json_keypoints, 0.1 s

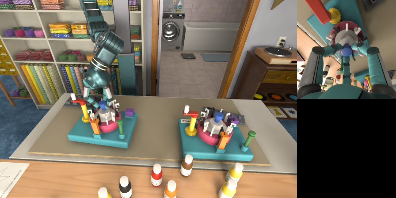R -32 556 156, 0 0 -100, -96 -30 0, 30, tips 0 -23 152, 20 12 153, -20 12 153. Base. Camera -168 1089 559, -8 -80 -59, -100 10 0
{"arm": {"points": [-31.7, 555.9, 275.9, -7.8, 563.3, 155.8, -55.8, 548.4, 155.9], "thumb": [0.0, -23.4, 152.2], "index": [20.2, 11.7, 152.9], "middle": [-20.4, 11.8, 152.7]}, "base": [0.0, 0.0, 0.000]}

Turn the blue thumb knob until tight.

{"arm": {"points": [-31.9, 555.7, 275.5, -10.0, 572.8, 155.5, -53.9, 538.3, 155.5], "thumb": [0.0, -25.4, 152.3], "index": [22.3, 12.9, 152.8], "middle": [-22.5, 12.5, 152.8]}, "base": [-0.1, 0.0, 0.000]}
